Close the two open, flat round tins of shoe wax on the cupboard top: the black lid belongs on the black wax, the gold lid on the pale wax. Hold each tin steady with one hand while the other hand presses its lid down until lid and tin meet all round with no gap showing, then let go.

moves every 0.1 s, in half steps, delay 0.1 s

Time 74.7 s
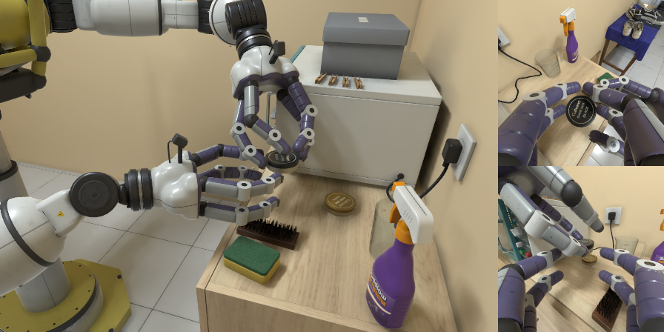C530 R513598410595508530530500405085t529445735i529555735m471555734r471445735e332620331 L524581410525569432406500465001t529515732i529488733m471452734r471548734e474535581

R530500510 Lt500483493i500524488m500533491r500467491
R516502505 Lt500490495i500516492m500524494r500476494
R506500504 Lt500497498i500508497m500515497r500485497
R503500501 Lt500503500i500499500m500507499r500493499
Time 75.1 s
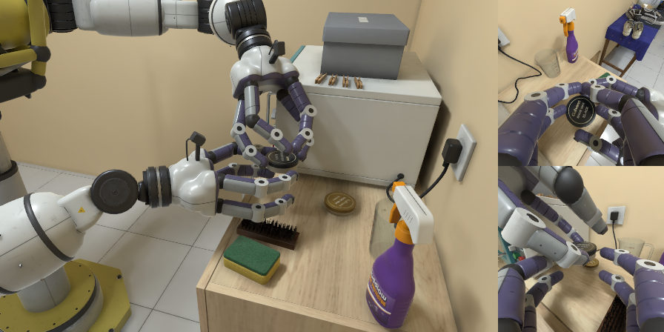C530 R520599412595509530530500405085t529445735i529555735m471555734r471445735e338619334 L524581410525569432406500465000t529511731i529491732m471453734r471547734e474535581

Lt500505502i500495502m500503500r500497500
hold
Rt500505500i500495500m500495500r500505500 Lt500501501i500499501m500506499r500494499
Lt500490495i500514493m500520495r500480495
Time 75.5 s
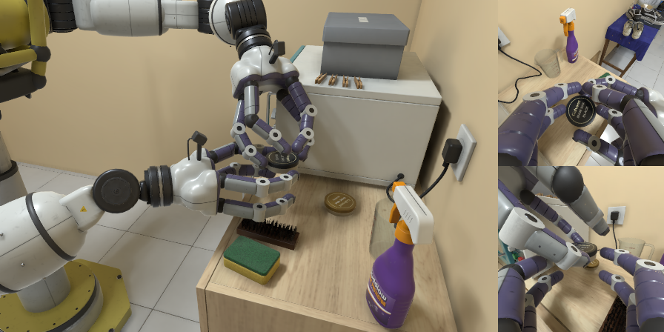C530 R520598412595509530530500405085t529445735i529555735m471555734r471445735e338619335 L524581410526569432406500465002t529515733i529488733m471452735r471548735e474535581

Rt500505500i500495500m500495500r500505500 Lt500480491i500527487m500532491r500468491
Rt500505500i500495500m500495500r500505500 Lt500480491i500527486m500535489r500465490
Rt500505500i500495500m500495500r500505500 Lt500487494i500519490m500529492r500472492
Rt500500499i500495500m500495500r500505500 Lt500493497i500511495m500520495r500480496
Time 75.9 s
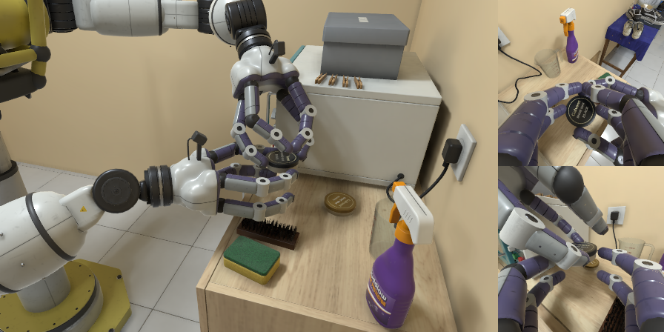C530 R520598412595509530530500405074t529450735i529550735m471550735r471450735e338619335 L524581410526569432406500465000t529511731i529492731m471453734r471547734e474535581

Rt500499500i500495500m500495500r500505500 Lt500500499i500503499m500511498r500489498
Ri500495500m500495500r500506500 Lt500505502i500494503m500503500r500498500
Ri500501500m500495500r500505500 Lt500505501i500494502
Ri500501500m500495500r500505500 Lt500503501
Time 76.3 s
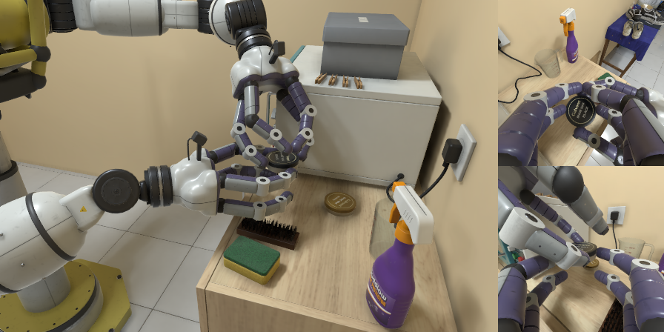C530 R520599412595509530530500405070t529450735i529545735m471543735r471457735e338619335 L524581410526569432406500465000t529514732i529489733m471452735r471548734e474535581

Rm500495500r500505500 Lt500494498i500508497m500513497r500487497
Rm500495500r500505500 Lt500484494i500522490m500526493r500474493
Rm500495500r500505500 Lt500479491i500530485m500535489r500465490
Rm500495500r500505500 Lt500483492i500524487m500533490r500467490
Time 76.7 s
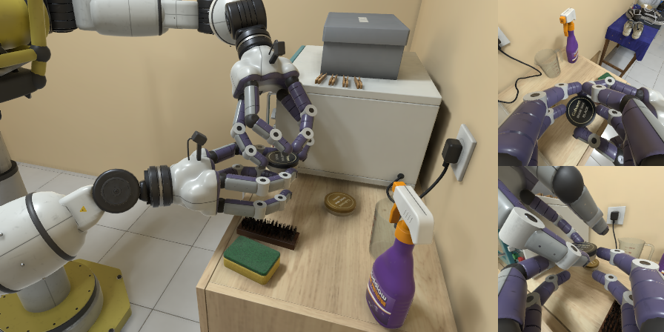C530 R520598412595509530530500405071t529450735i529546735m471538734r471462735e338619335 L524581410526569432406500465000t529512731i529491732m471453734r471547734e474535581

Rm500495500r500505500 Lt500490495i500516492m500524494r500476494
Rm500495500r500505500 Lt500497498i500507497m500516497r500485497
Rm500495500r500505500 Lt500503501i500499501m500507499r500494499
Rm500495500r500505500 Lt500505502i500494502m500503500r500498500
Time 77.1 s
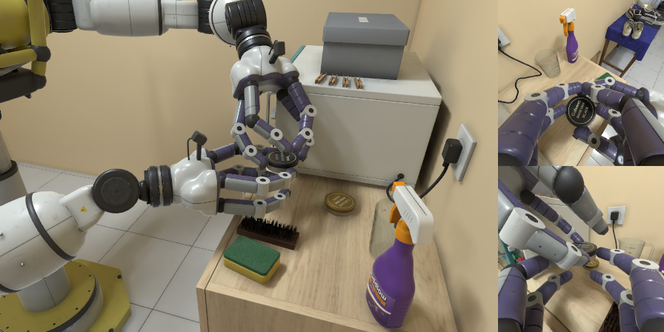C530 R520598412595509530530500405071t529450735i529546735m471532734r471468735e338619335 L524581410526569432406500465000t529511731i529491731m471453734r471547734e474535581

Rm500495500r500505500 Lt500504501r500497500
Rm500495500r500505500 Lt500499500i500499500m500506499r500494499
Rm500495500r500505500 Lt500489495i500515493m500520495r500480495
Rm500495500r500505500 Lt500480492i500528487m500532491r500468491
